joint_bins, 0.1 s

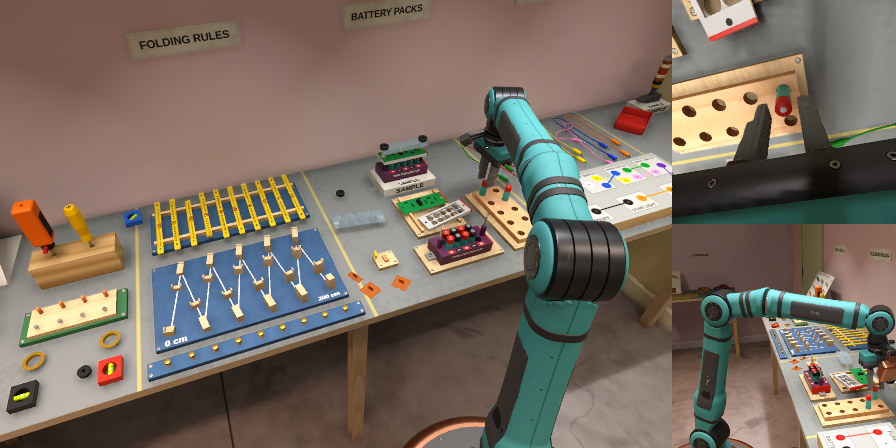R joints 51 8 89 0 83 64, 491 -526 83, 0 0 -100, 91 -41 0, 29. Camera 63 454 809, 54 -51 -67, -69 -72 -2

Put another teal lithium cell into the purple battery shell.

128 128 128 129 128 128 67
